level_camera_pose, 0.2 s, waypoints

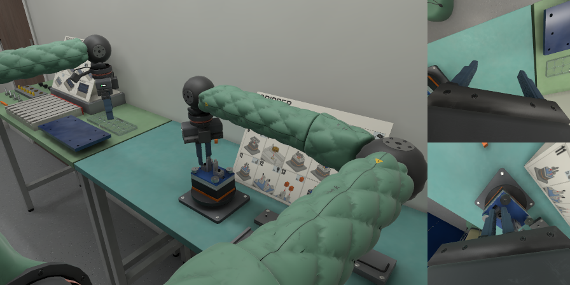R -54 507 871, 1 100 0, 98 0 21, 13. L -378 423 1087, 0 100 0, -29 0 96, 88. Camera 1487, -2 46 89, 100 5 0
R487627468501600500598500521013 L405606522500600500471500596088

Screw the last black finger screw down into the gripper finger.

R487627468501600499598500521022
